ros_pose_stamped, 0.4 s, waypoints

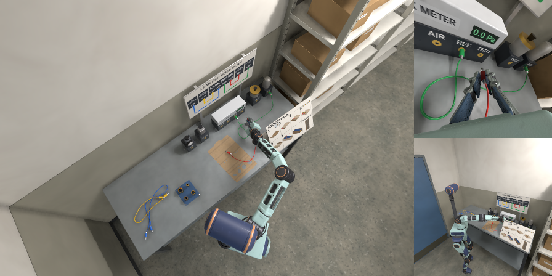R 815 192 973, 74 34 -58, 67 -37 64, 14. Base. Camera -80 149 2737, 35 16 -92, 30 -95 -6
pose: {position: {x: 0.8155, y: 0.1917, z: 0.9734}, orientation: {x: 0.697, y: 0.552, z: 0.445, w: 0.106}}
gripper: {position: 0.0144}
base: {forward: 0.0000, left: 0.0000, turn_left: 0.000}

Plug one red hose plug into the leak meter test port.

pose: {position: {x: 0.8430, y: 0.2208, z: 0.9499}, orientation: {x: 0.665, y: 0.528, z: 0.521, w: 0.086}}
gripper: {position: 0.0000}
base: {forward: -0.0002, left: -0.0001, turn_left: 0.000}
